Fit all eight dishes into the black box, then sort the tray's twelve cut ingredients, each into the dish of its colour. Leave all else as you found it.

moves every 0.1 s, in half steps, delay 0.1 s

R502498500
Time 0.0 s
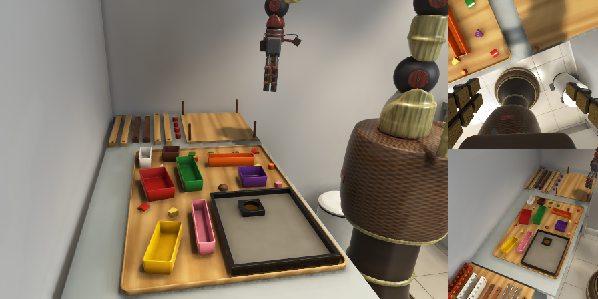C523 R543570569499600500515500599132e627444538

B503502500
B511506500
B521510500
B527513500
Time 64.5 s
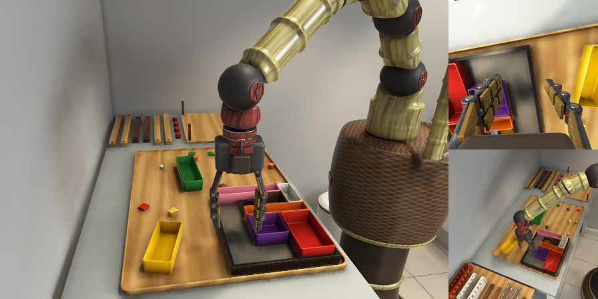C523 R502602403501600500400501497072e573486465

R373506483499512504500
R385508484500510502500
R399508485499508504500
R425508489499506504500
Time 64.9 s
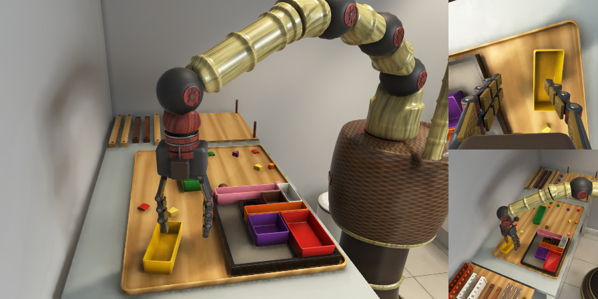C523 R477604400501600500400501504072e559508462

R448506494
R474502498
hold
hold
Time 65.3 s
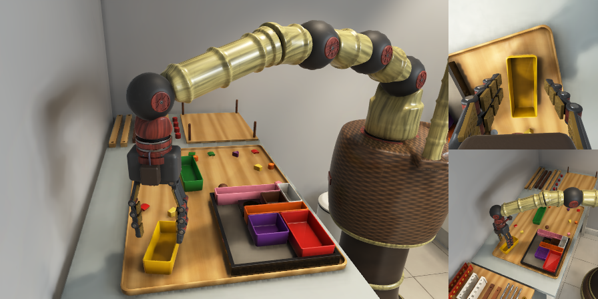C523 R469605399500600500400500505072e554519460

hold
R505514503
R505530505
R505540505
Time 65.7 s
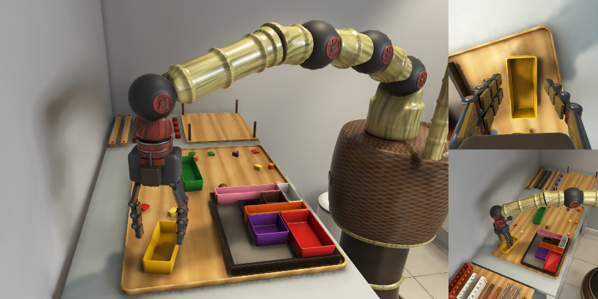C523 R469609399500600500400500505072e554520460

R503530503
R505518503
R505506503
R505500503
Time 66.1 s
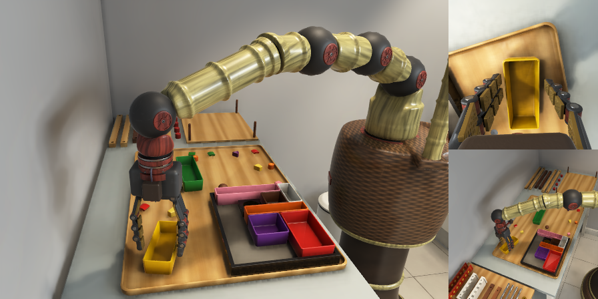C523 R469614399500600500400500505072e554523460

hold
R505496503500502500480
hold
hold
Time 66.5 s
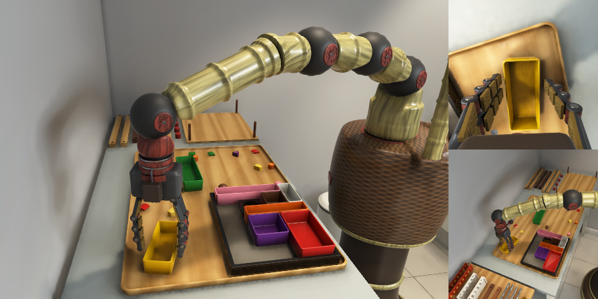C523 R469614399500600500400500506072e554523460

hold
hold
hold
hold
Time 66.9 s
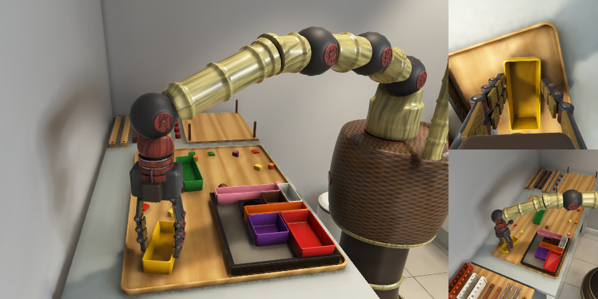C523 R469614399500600500400500506057e554523460

hold
R503496503500500500493
R503496503500500500504
hold
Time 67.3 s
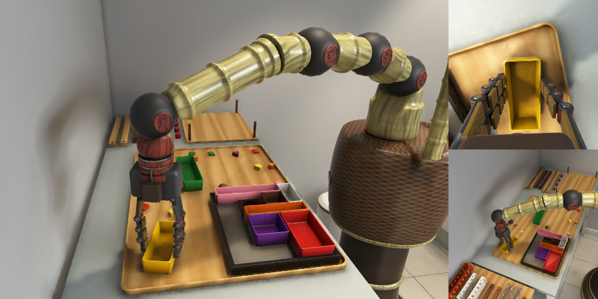C523 R469614399500600500400500506057e554523460

hold
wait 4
R507496504
R509496506
hold
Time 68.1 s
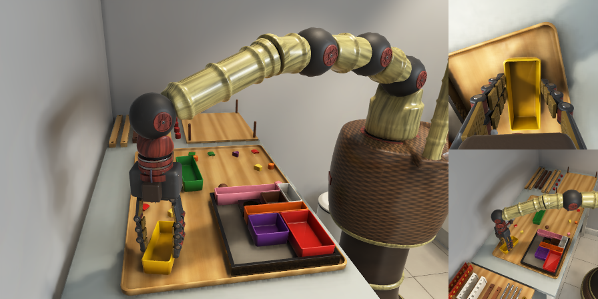C523 R469614399500600500400500506057e554523460

hold
hold
R505482505
R505466505
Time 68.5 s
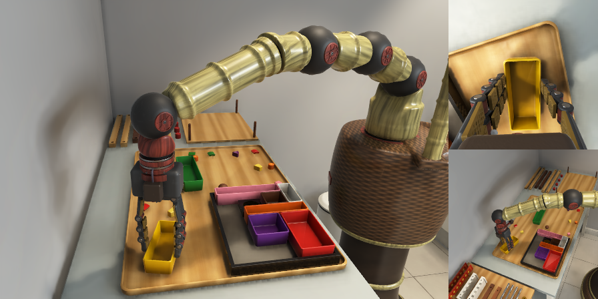C523 R470614399500600500400500506057e554522460

R503452503
R507446504
R520438503500506500500
R536432502500516500500
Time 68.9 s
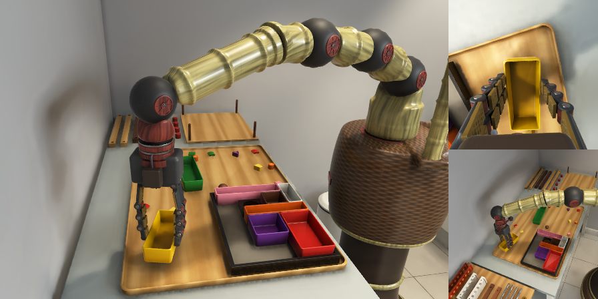C523 R471604399500600500400500508057e556515461

R561442504500538500500
R577458505500558500500
R583474505500568500500
R583484505502570500500
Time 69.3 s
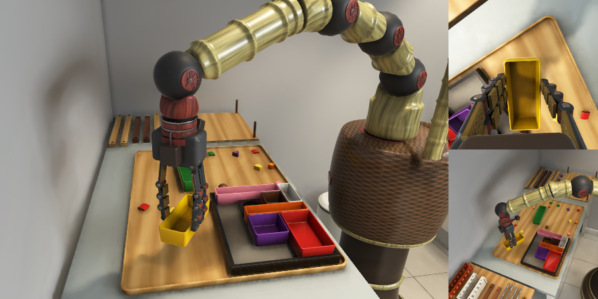C523 R485595400499600499409499542057e565496463

R581494504502570498500
R579498504500570498500
R581502504500570498500
R583504505500570500500
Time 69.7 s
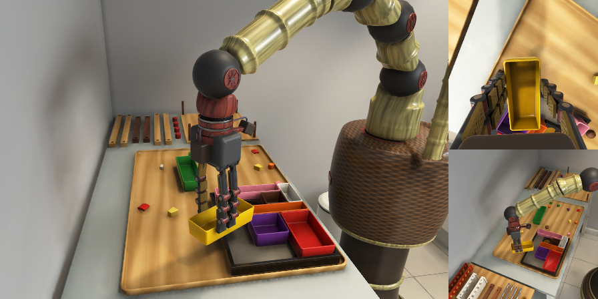C523 R499596400499600500436500577057e572488464

R584510503500564500500
R577514503500556500500
R563516504500540498500
R544514504500522498500
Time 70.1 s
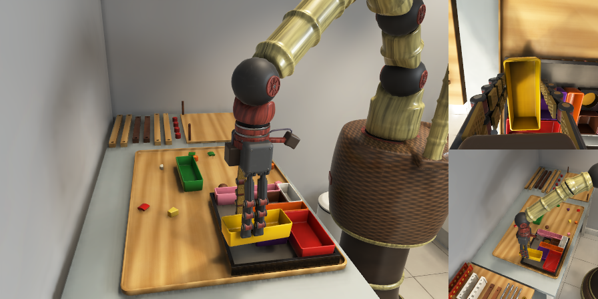C523 R516599400499600500477500597057e582479465

R524506501500510498500
R510500502
hold
hold
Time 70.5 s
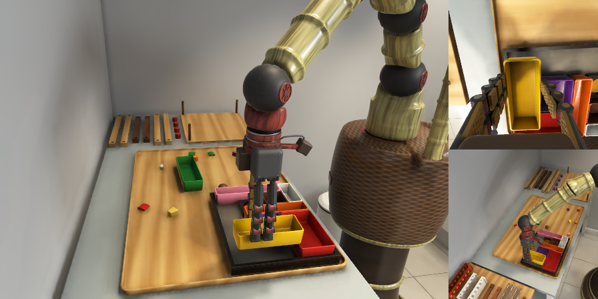C523 R519601400500600500482500598057e583479465

hold
hold
R502496500
R500496500
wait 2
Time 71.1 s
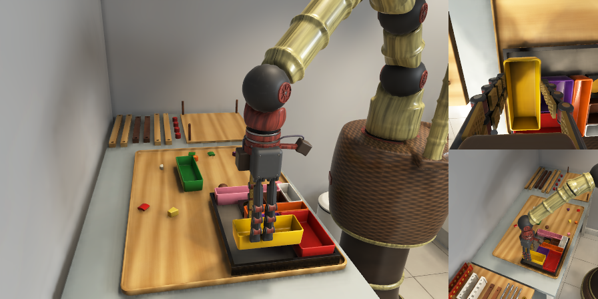C523 R519601400500600500482500598057e583479465

hold
R500502500498500502500
R498512500
R500528502
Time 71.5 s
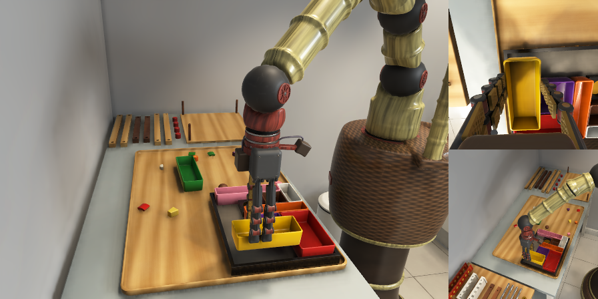C523 R518602400500600500482500598057e583480465

R502536502
R502538500
R502530500
R503520503
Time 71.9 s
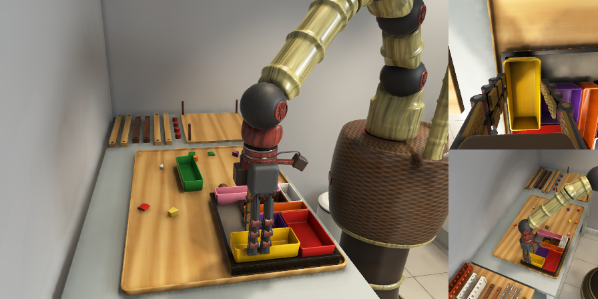C523 R518611400500600500482500598057e581484463

R503508503500500502510
R503500503500500500509
hold
hold
